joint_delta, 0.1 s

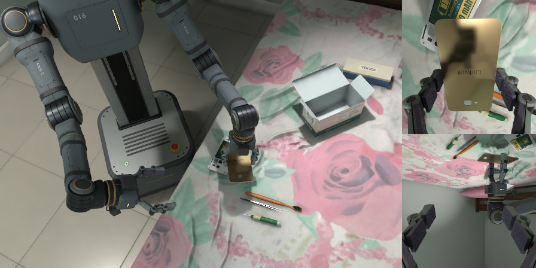R joints 52 -7 53 57 -93 105, 642 46 279, 0 88 -48, -100 0 0, 99. L joints 22 16 85 22 -107 -14, 526 292 83, 1 -11 -99, 25 96 -10, 79. Torso joints 495. Camera 1153 73 1204, -57 10 -82, 32 94 -11

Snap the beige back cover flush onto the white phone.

L440515554471503281495
